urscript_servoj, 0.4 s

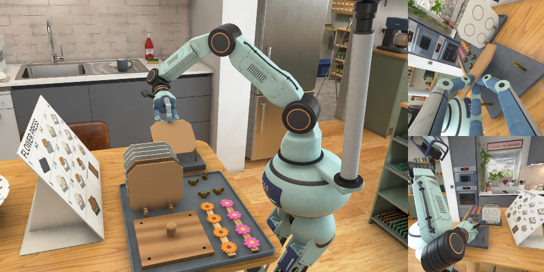R joints 42 41 83 48 105 34, 425 -159 1078, 1 91 -41, 2 -41 -91, 1, tips 0 -11 146, 6 4 146, -6 4 146. Torso joints 287. Base. Camera 654 996 1545, -28 -87 -40, -96 29 2
servoj([0.7298, 0.7102, 1.4410, 0.8430, 1.8241, 0.5886])
rq_move(253)
set_thumb([0.000, -0.011, 0.146])
set_index([0.006, 0.004, 0.146])
set_middle([-0.006, 0.004, 0.146])
set_torso([0.287])
set_base([0.000, 0.000, 0.0000])

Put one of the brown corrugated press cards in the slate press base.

servoj([0.7255, 0.7795, 1.4465, 0.8323, 1.7693, 0.5345])
rq_move(255)
set_thumb([0.000, -0.003, 0.142])
set_index([-0.004, -0.003, 0.140])
set_middle([0.004, -0.002, 0.140])
set_base([0.000, 0.000, 0.0002])
